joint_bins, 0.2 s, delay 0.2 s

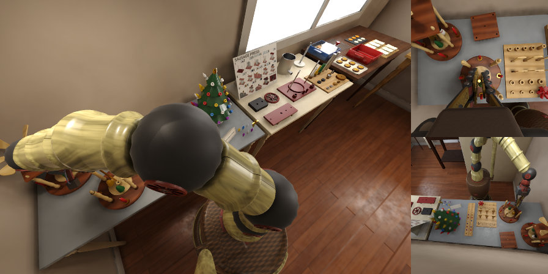R joints -57 7 27 83 -19 49 58, 437 506 1005, 33 6 -94, 17 -99 -1, 7. Torso joints 112. Base. Camera 40 170 1589, 50 -21 -84, -38 -92 1

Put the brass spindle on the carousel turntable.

127 128 128 128 128 129 129 0 128 128 128 128
